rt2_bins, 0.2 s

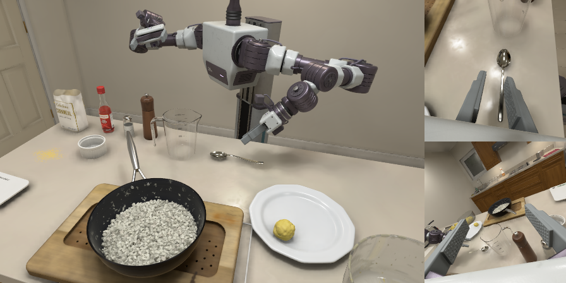R 435 21 333, 45 89 -7, 85 -45 -26, 104. L 270 427 87, 62 -36 -70, -69 -67 -26, 32. Camera 747 1030 544, -44 -73 -52, -87 50 3

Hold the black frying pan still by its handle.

0 128 128 128 128 128 128 0 113 125 117 122 130 139 177
